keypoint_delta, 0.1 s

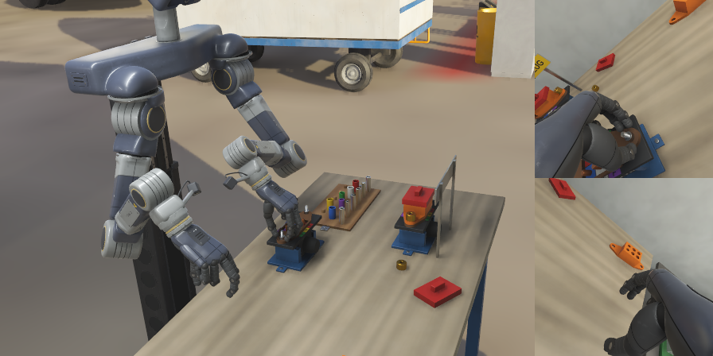R -157 661 979, 0 100 0, 88 0 -47, 69, tips 15 5 125, 24 88 126, 6 89 126, -10 40 66, -21 39 60. L -12 716 1272, 0 100 0, -88 0 47, 23, tips 14 -28 124, 24 -65 125, 6 -68 125, -10 -40 64, -22 -40 58. Base. Camera 1668, -3 40 92, 100 7 0

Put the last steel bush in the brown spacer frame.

R500500500497500502505500498t500500500i500500500m500500500r500500500l500500500 L500496500496501502504501498t500500500i500500500m500499501r500500502l500500500 B500500500
